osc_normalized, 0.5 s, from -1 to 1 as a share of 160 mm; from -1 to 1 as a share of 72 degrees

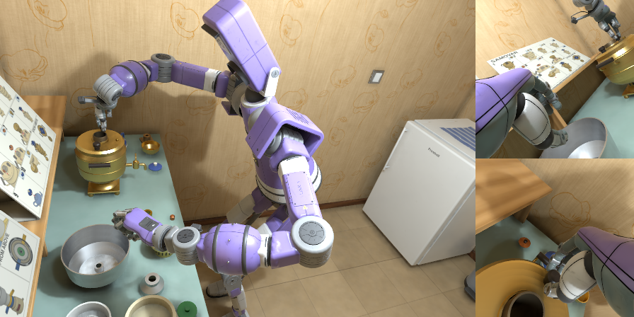R 561 -256 247, 0 0 -100, 13 -99 0, 17, tips 15 31 124, 24 63 125, 5 63 125, -10 43 56. L 509 233 202, 46 -45 -77, -54 54 -64, 34, tips 15 -23 124, 24 -71 125, 6 -71 125, -10 -40 66. Base. Camera 527 893 909, -35 -75 -56, -93 32 16

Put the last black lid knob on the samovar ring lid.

[0.002, -0.004, 0.000, -0.008, -0.006, -0.490, 0.96, 0.008, 0.000, -0.001, 0.000, 0.000, 0.000, 0.000, 0.000, 0.000, 0.000, 0.000, 0.000, 0.000, 0.000, 0.000, 0.000, 0.000, 0.000, 0.30, 0.000, 0.000, 0.000, 0.000, 0.000, 0.000, 0.000, 0.000, 0.000, 0.000, 0.000, 0.000, 0.000, 0.000, 0.000]
